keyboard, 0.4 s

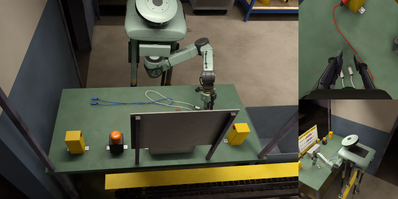R 419 1097 841, 20 96 -19, -67 0 -74, 32. Base. Camera 1187, 4 77 64, 100 -5 0

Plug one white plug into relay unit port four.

> a45 f19 w26 i4 q13 j6
